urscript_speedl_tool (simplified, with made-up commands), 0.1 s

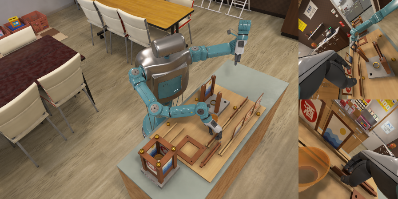R 296 1230 814, 0 100 0, 73 0 -68, 22, tips 15 28 125, 21 65 126, 4 65 125. L 474 948 1186, 0 100 1, 26 -1 97, 20, tips 15 -22 124, 15 -72 126, 6 -43 74. Base. Camera 2101, -7 73 68, 100 10 0

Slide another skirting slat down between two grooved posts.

right: speedl(in_tool([-0.002, 0.005, 0.070, 0.00, 0.00, 0.00]), a=5)
right: rq_move(196)
right: set_thumb([0.000, 0.000, 0.000])
right: set_index([0.000, 0.000, 0.000])
right: set_middle([0.000, 0.000, 0.000])
left: speedl(in_tool([0.000, 0.000, 0.000, 0.00, 0.00, 0.00]), a=5)
left: rq_move(200)
left: set_thumb([0.000, 0.000, 0.000])
left: set_index([0.000, 0.000, 0.000])
left: set_middle([0.000, 0.000, 0.000])
set_base([0.000, 0.000, 0.00])
